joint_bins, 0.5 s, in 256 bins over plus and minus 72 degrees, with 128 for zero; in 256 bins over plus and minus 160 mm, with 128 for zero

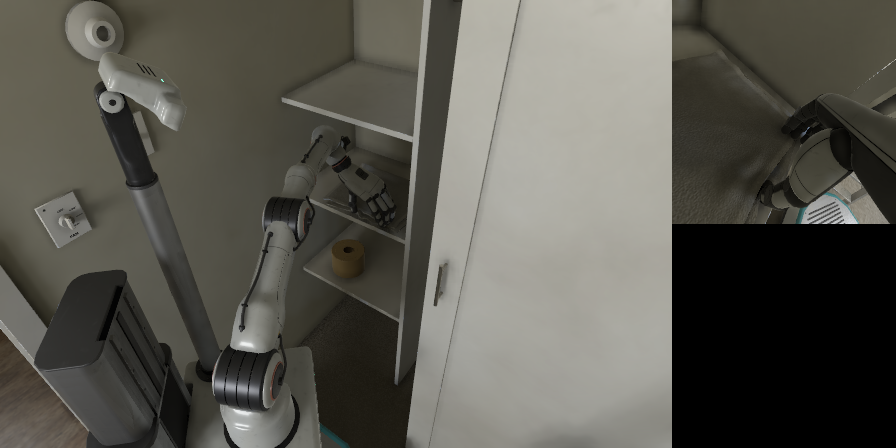R joints -71 60 38 -73 111 73, 429 649 878, 4 2 -100, 83 -56 2, 102, tips 21 8 178, 29 130 179, 6 133 178, -18 130 173, -39 132 153. Torso joints 424. Camera 206 -502 1798, 7 77 -64, 99 -13 -4

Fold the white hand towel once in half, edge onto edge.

128 129 126 128 130 127 250 128 113 128 127 140 127 127 137 128 128 139 128 128 137 124 128
